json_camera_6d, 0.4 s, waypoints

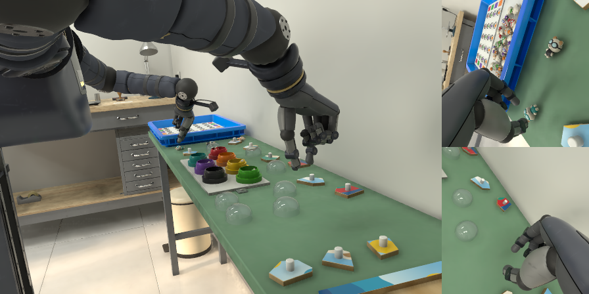R 136 20 601, 8 97 22, 74 -20 65, 12, tips 15 28 124, 15 66 125, 7 44 74, -10 41 66, -21 39 60. L -146 -32 1337, -33 90 27, -16 23 -96, 12, tips 15 -27 124, 15 -66 125, 6 -43 75, -10 -40 66, -21 -39 59. Base. Camera 301, -8 -97 -22
{"right": {"position": [0.136, 0.020, 0.601], "rotation": [-0.672, -0.111, 0.732, 0.736, -0.203, 0.645], "gripper": 0.012, "thumb": [0.015, 0.028, 0.124], "index": [0.015, 0.066, 0.125], "middle": [0.007, 0.044, 0.074], "ring": [-0.010, 0.041, 0.066], "little": [-0.021, 0.039, 0.060]}, "left": {"position": [-0.146, -0.032, 1.337], "rotation": [0.930, 0.362, -0.064, -0.155, 0.230, -0.961], "gripper": 0.012, "thumb": [0.015, -0.027, 0.124], "index": [0.015, -0.066, 0.125], "middle": [0.006, -0.043, 0.075], "ring": [-0.010, -0.040, 0.066], "little": [-0.021, -0.039, 0.059]}, "base": [0.000, 0.000, 0.000]}

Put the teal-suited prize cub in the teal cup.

{"right": {"position": [0.137, 0.020, 0.602], "rotation": [-0.672, -0.111, 0.732, 0.736, -0.203, 0.645], "gripper": 0.013, "thumb": [0.015, 0.028, 0.125], "index": [0.015, 0.066, 0.125], "middle": [0.007, 0.044, 0.074], "ring": [-0.010, 0.041, 0.067], "little": [-0.021, 0.039, 0.060]}, "left": {"position": [-0.143, -0.004, 1.344], "rotation": [0.931, 0.358, -0.070, -0.163, 0.236, -0.958], "gripper": 0.012, "thumb": [0.015, -0.027, 0.125], "index": [0.015, -0.066, 0.126], "middle": [0.006, -0.043, 0.075], "ring": [-0.010, -0.040, 0.066], "little": [-0.021, -0.039, 0.059]}, "base": [0.000, 0.000, 0.000]}
